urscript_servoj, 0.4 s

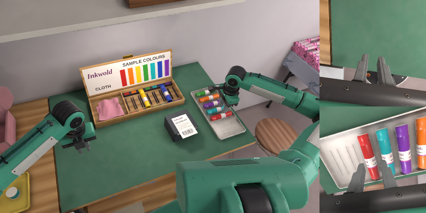R joints 78 78 -79 112 87 -90 -46, 491 -447 76, -1 0 -100, 98 -18 -1, 30. L joints 88 49 -77 117 95 -101 63, 503 211 163, -1 0 -100, -8 -100 0, 18. Torso joints 524. Camera 42 160 913, 54 -31 -78, -44 -90 4
servoj([1.3622, 1.3598, -1.3834, 1.9598, 1.5240, -1.5752, -0.7961]) # right
rq_move(186) # right
servoj([1.5440, 0.8603, -1.3473, 2.0407, 1.6510, -1.7603, 1.1018]) # left
rq_move(213) # left
set_torso([0.524])

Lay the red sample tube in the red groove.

servoj([1.3427, 1.3944, -1.4190, 1.9649, 1.5100, -1.5236, -0.9089]) # right
servoj([1.5400, 0.8606, -1.3501, 2.0419, 1.6458, -1.7567, 1.1018]) # left
set_torso([0.527])
